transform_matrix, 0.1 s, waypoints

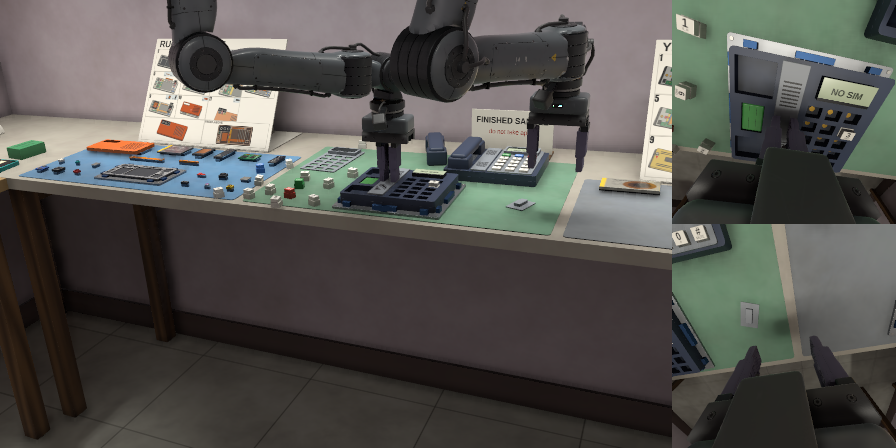R 272 -308 100, 0 1 -100, 0 -100 -1, 71. L 292 19 42, 0 0 -100, 0 -100 0, 12. Base. Camera -986 -480 494, 83 41 -38, 42 -91 -6
right matrix: 1.000 0.005 0.004 0.272 0.005 -1.000 0.005 -0.308 0.004 -0.005 -1.000 0.100; gripper: 0.071
left matrix: 1.000 0.005 0.000 0.292 0.005 -1.000 -0.002 0.019 0.000 0.002 -1.000 0.042; gripper: 0.012
base: 0.000 0.000 0.000

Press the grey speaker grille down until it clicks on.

right matrix: 1.000 0.005 0.004 0.273 0.005 -1.000 0.004 -0.309 0.004 -0.004 -1.000 0.101
left matrix: 1.000 0.006 -0.010 0.292 0.006 -1.000 -0.009 0.020 -0.010 0.009 -1.000 0.042
base: 0.000 -0.001 0.000
